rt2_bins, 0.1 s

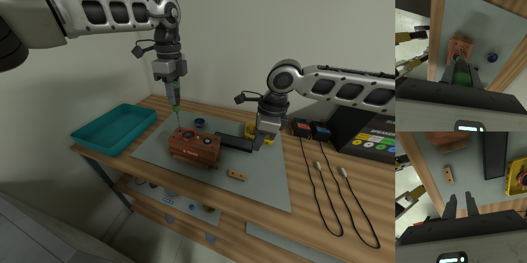R 424 -186 993, 0 0 -100, 93 -36 0, 22. L 526 79 1100, 1 -1 -100, 96 -29 1, 29. Base. Head 0 40. Camera 124 1 1295, 77 1 -64, 1 -100 0

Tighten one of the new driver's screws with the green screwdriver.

0 128 128 128 128 128 128 204 128 128 128 128 128 82 255 128 128 128 128 128
